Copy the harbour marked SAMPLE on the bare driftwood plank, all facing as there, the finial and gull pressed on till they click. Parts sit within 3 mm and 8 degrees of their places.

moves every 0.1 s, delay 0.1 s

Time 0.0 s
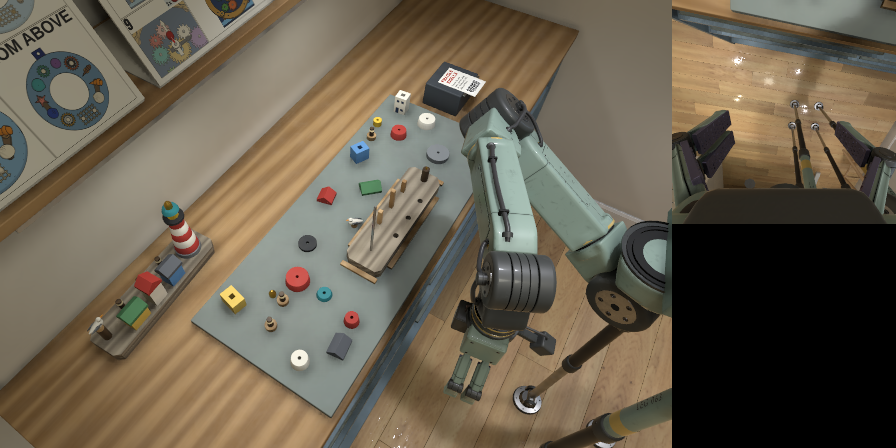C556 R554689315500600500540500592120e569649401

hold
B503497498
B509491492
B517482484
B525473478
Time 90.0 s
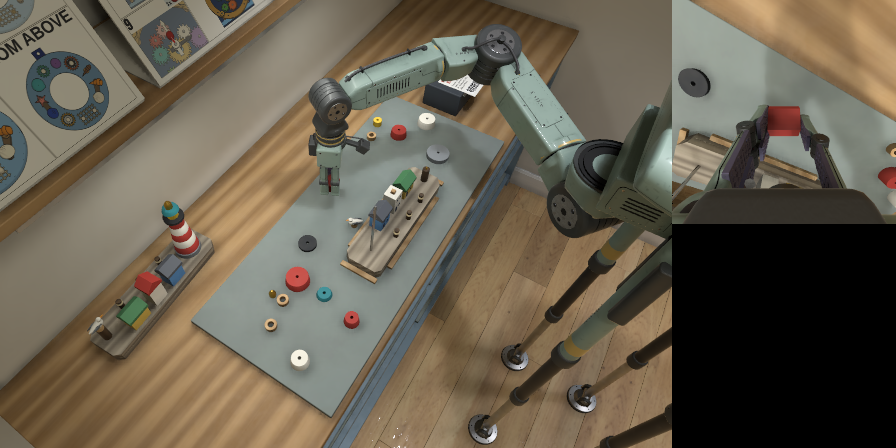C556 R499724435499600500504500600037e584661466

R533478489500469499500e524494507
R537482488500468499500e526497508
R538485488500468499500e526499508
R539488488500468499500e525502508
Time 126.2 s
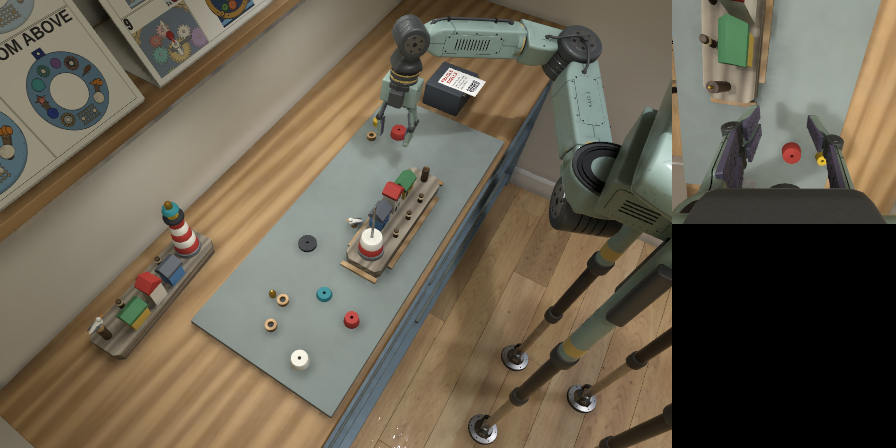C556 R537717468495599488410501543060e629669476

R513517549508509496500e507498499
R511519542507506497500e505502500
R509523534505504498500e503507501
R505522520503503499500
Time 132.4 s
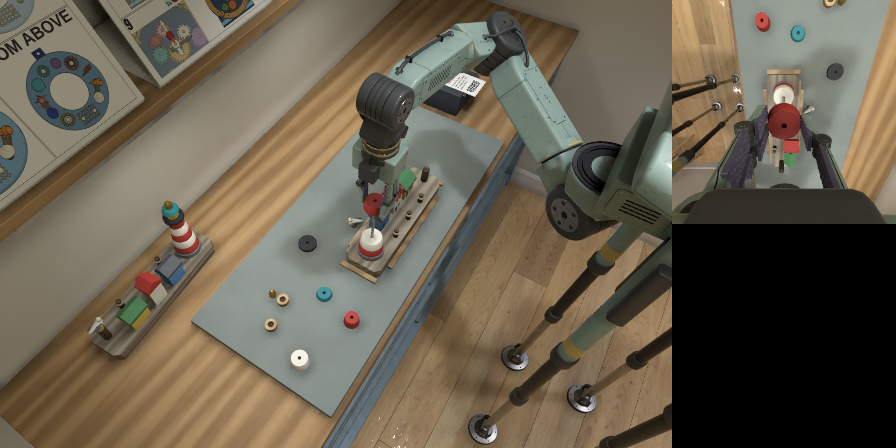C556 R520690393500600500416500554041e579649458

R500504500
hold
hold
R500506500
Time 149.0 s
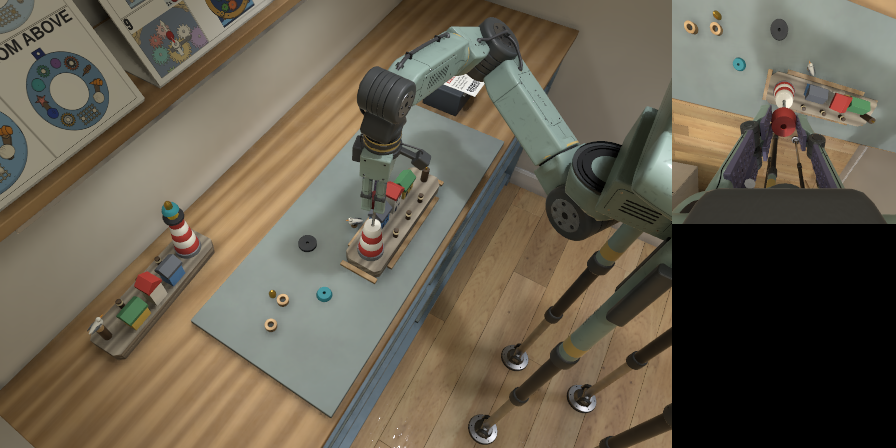C556 R520688393500600500531500595030e576653459

R500500500
hold
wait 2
R500501500
R500503501
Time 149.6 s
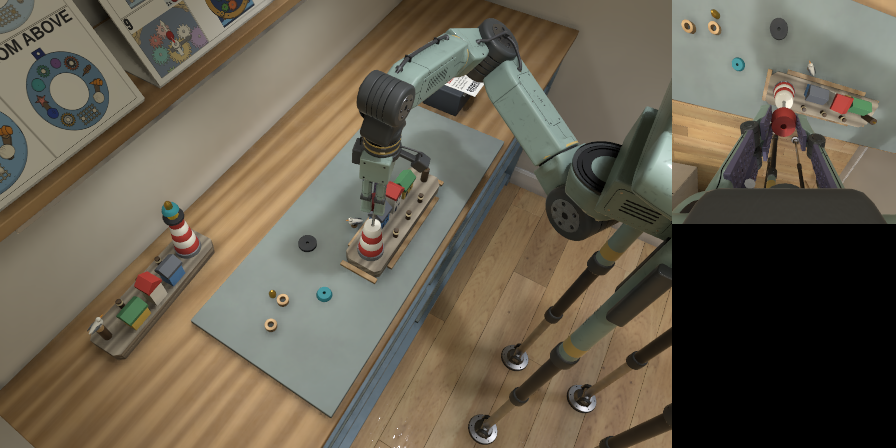C556 R520689393500600500531500595030e576654459

R500504501
R500504500
R500504500
R500504500
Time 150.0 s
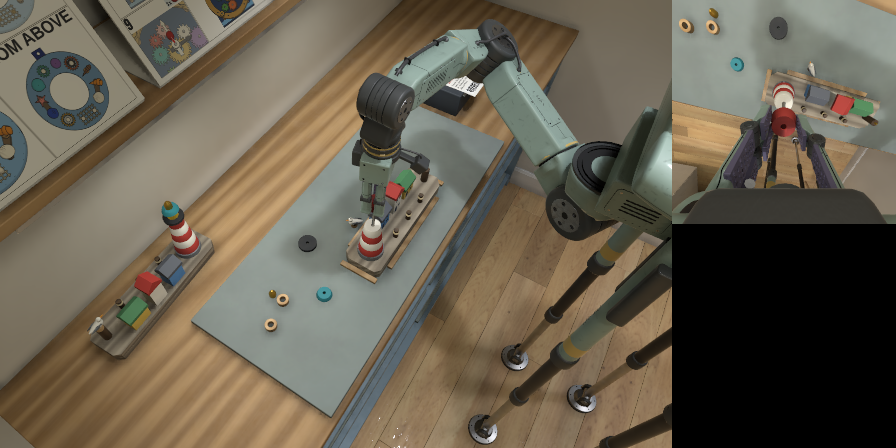C556 R520690393500600500531500595030e576654459

R500504500
R500504500
R500504500
hold
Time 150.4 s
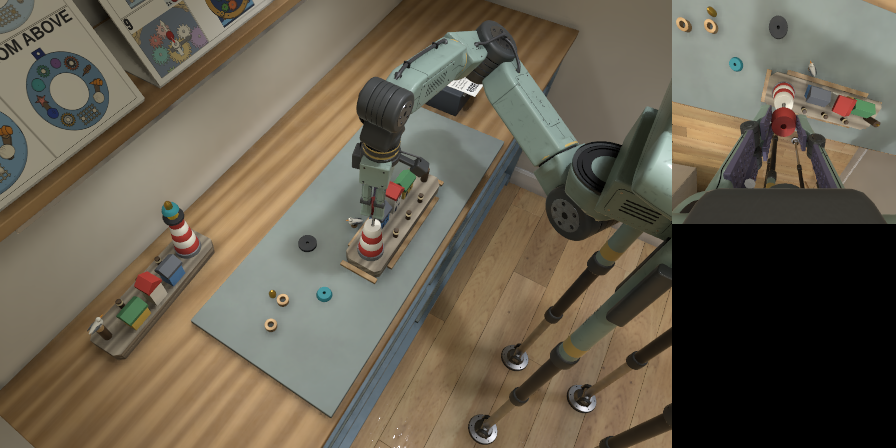C556 R520692393500600500531500595030e576655459

hold
hold
R500505500
R500511500
R500519500
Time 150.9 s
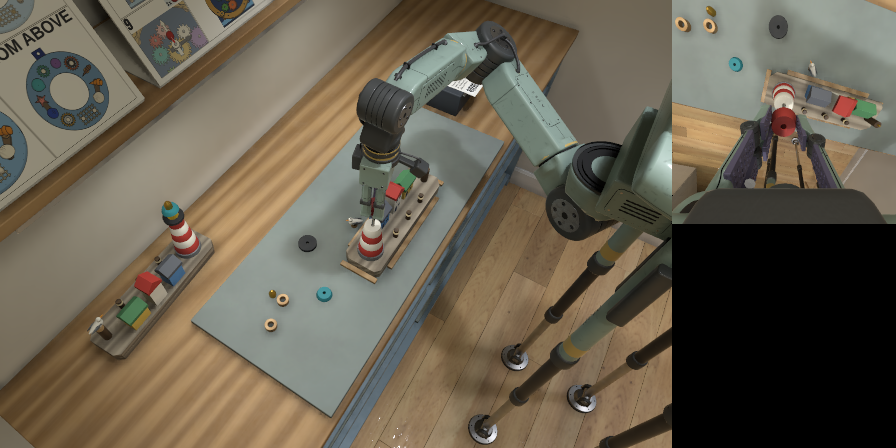C556 R520693393500600500531500595030e576656460

R500525500e501510505
R500524500e501509504
R500520500e501508504
R500513500
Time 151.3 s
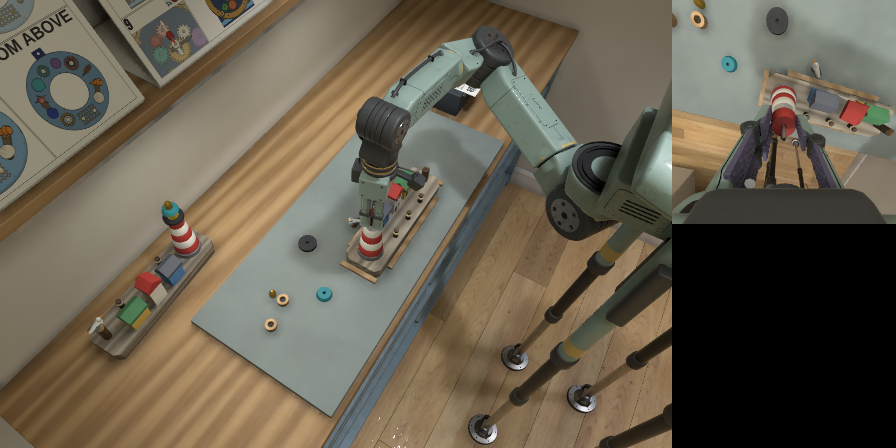C556 R520703393500600500531500595030e576660461

R500508500500500500510
hold
hold
R500500500
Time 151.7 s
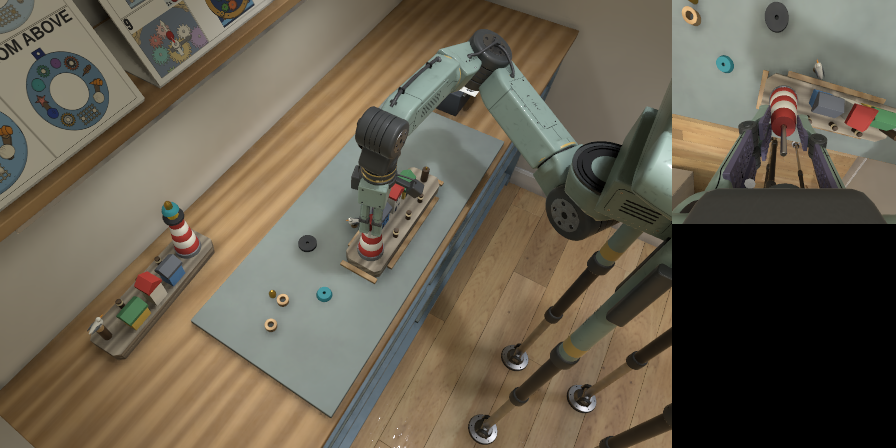C556 R520707393500600500531500595036e576662462

hold
hold
R500494500
R500488500
R497484501
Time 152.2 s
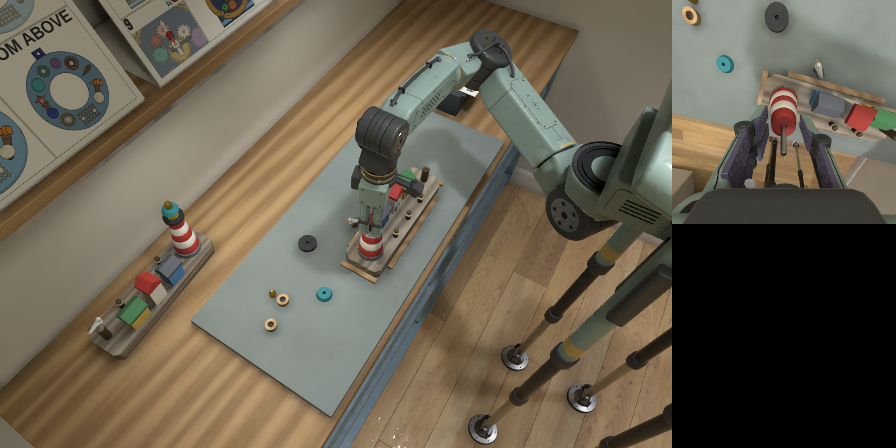C556 R520706393500600500531500595041e576661462

R492484502
R481495504
R470508506500500500519
R464519508e484508492
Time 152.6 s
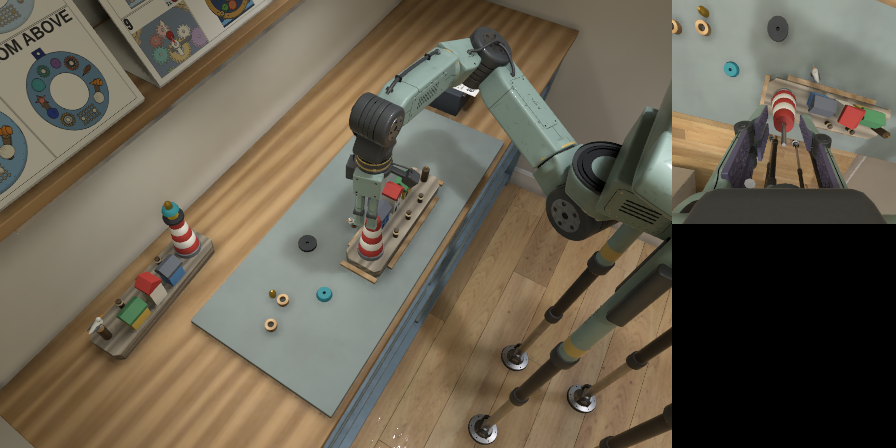C556 R516700394500600500531500595041e574660460

R461525509
R461528509
R461530509
R463533508
